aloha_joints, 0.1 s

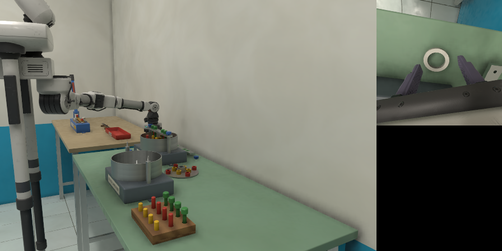R joints -66 87 100 54 87 80 71, 764 417 859, 1 0 -100, 87 50 1, 71. Torso joints 688. Base. Camera 312 -1386 1290, 35 92 -17, 94 -35 1
[-1.144, 1.514, 1.739, 0.949, 1.523, 1.392, 1.241, 0.65, 0.688, 0.000, 0.000, 0.000]

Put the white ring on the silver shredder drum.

[-1.140, 1.510, 1.740, 0.944, 1.524, 1.388, 1.243, 0.65, 0.687, 0.000, 0.000, 0.000]
